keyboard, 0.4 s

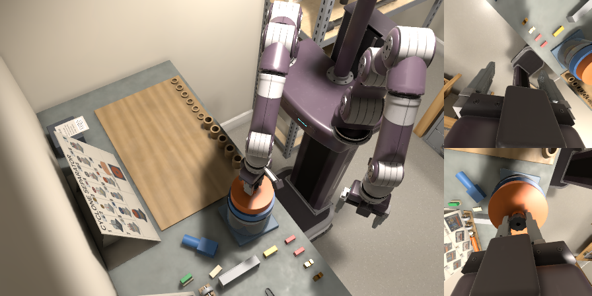R 110 1067 593, 0 100 0, 66 0 75, 34. L 384 992 464, 0 100 -1, -90 0 44, 94. Base. Camera 1313, 1 82 57, 100 -1 0

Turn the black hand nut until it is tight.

R> d1 e42 x34
